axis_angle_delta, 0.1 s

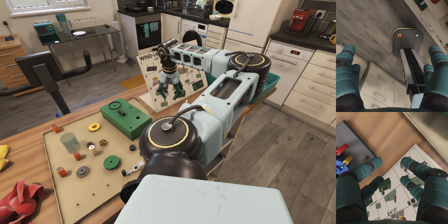R 125 -703 134, -2 -14 -99, 100 -9 0, 29, tips 19 -23 131, 19 23 131, -19 23 131, -19 -23 131. L 328 227 282, 0 0 -100, 0 -100 0, 112, tips 19 66 131, 19 -66 131, -19 -66 131, -19 66 131. Base. Head -83 41. Camera 61 -85 565, 9 -75 -66, -99 -12 0

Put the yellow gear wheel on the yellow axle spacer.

right position: 8.1 2.7 -0.1; rotation: 0.13 -0.01 0.99 16.1; gripper: 2.9; thumb: 0.0 0.0 0.0; index: 0.0 0.1 0.0; middle: 0.0 0.0 0.0; ring: 0.0 0.0 0.0
left position: 0.0 0.0 0.0; rotation: -0.86 -0.49 0.11 0.1
base: 0.0 0.0 0.0
